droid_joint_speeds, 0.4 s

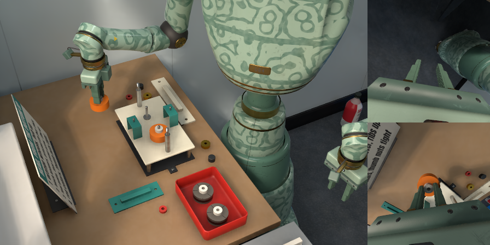R joints -7 7 40 117 130 150 -14, 232 -459 142, 0 -1 -100, -99 -15 0, 23. L joints 16 53 -60 108 62 -83 39, 273 278 39, 0 0 -100, -60 -80 0, 40. Torso joints 466. Base. Camera 1163 128 1059, -68 -23 -69, -32 95 0

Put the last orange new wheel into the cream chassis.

[-0.35, -0.04, -0.57, 0.60, -0.28, 0.41, 0.35, 1.00, 0.00, 0.00, 0.00, 0.00, 0.00, 0.00, 0.00, 0.64, 0.000, 0.000, 0.000, 0.000]
